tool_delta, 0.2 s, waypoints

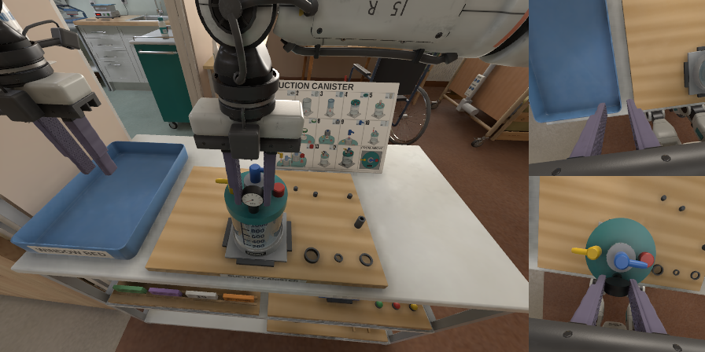R -20 272 223, 0 100 1, 100 0 -6, 38. L -325 261 289, 0 100 1, 100 1 -7, 34. Base. Head 3 45. Camera 507, 0 71 71, 100 0 0

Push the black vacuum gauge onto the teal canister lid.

R501500517500500500462 L501500501500500500500 E499500
